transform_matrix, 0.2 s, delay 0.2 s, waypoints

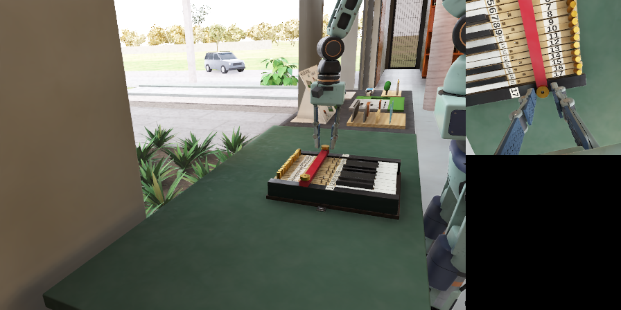R 392 -15 81, 2 1 -100, 100 8 2, 33. Base. Camera 191 1038 405, 42 -85 -32, -90 -43 -5
matrix: -0.082 0.996 0.016 0.392 0.997 0.082 0.005 -0.015 0.004 0.016 -1.000 0.081; gripper: 0.033
base: 0.000 0.000 0.000

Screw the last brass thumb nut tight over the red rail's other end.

matrix: -0.812 0.584 0.012 0.392 0.584 0.812 0.010 -0.015 -0.004 0.015 -1.000 0.081
